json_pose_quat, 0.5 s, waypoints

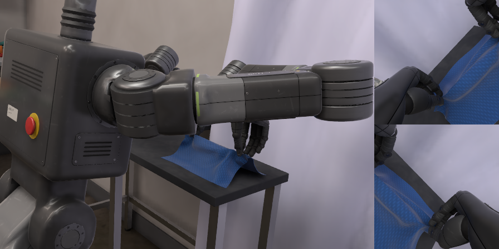R 449 -121 75, 0 0 -100, 98 20 0, 0, tips 16 37 123, 21 50 125, 5 49 124, -12 47 122, -28 49 109. L 441 62 73, 0 3 -100, -98 22 1, 0, tips 16 -46 125, 21 -61 125, 3 -52 128, -13 -49 122, -27 -51 109. Base. Camera -380 -809 445, 65 71 -28, 75 -66 7
{"right": {"position": [0.449, -0.121, 0.075], "rotation": [0.002, 0.632, 0.775, 0.001], "gripper": 0.000, "thumb": [0.016, 0.037, 0.123], "index": [0.021, 0.050, 0.125], "middle": [0.005, 0.049, 0.124], "ring": [-0.012, 0.047, 0.122], "little": [-0.028, 0.049, 0.109]}, "left": {"position": [0.441, 0.062, 0.073], "rotation": [0.010, -0.625, 0.780, 0.015], "gripper": 0.000, "thumb": [0.016, -0.046, 0.125], "index": [0.021, -0.061, 0.125], "middle": [0.003, -0.052, 0.128], "ring": [-0.013, -0.049, 0.122], "little": [-0.027, -0.051, 0.109]}, "base": [0.000, 0.000, 0.000]}

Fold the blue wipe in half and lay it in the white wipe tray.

{"right": {"position": [0.449, -0.121, 0.081], "thumb": [0.017, 0.048, 0.119], "index": [0.020, 0.041, 0.121], "middle": [0.005, 0.048, 0.123]}, "left": {"position": [0.440, 0.061, 0.080], "thumb": [0.016, -0.063, 0.119], "index": [0.020, -0.055, 0.123], "middle": [0.004, -0.043, 0.123], "little": [-0.028, -0.051, 0.109]}}
